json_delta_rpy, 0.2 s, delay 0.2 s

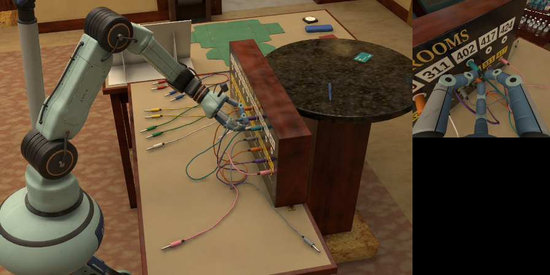R 555 127 199, 70 -51 -50, -71 -47 -52, 16, tips 0 -15 147, 14 8 147, -14 8 146. Base. Camera 250 -1138 1085, 12 80 -58, 98 -18 -4

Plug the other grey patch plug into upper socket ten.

{"arm": {"position": {"x": -26.6, "y": -23.1, "z": 0.9}, "rotation": {"roll": 9.3, "pitch": 7.8, "yaw": -9.0}}}
